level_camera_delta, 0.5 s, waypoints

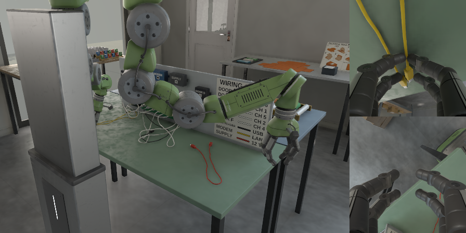R 340 480 821, 0 100 0, -100 0 -9, 24, tips 19 -20 147, 18 20 147, -18 20 147, -18 -20 147. L -474 644 1489, -34 94 -9, 25 0 -97, 0, tips 18 6 145, 18 -10 146, -18 -16 146, -18 18 146. Base. Camera 665, 0 37 93, 100 0 0

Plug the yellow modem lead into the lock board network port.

R500500500500500500501t500501500i500501500m500500500r500500500 L500502500500500500499t500495497i500514494m500497501r500500500 B500500500
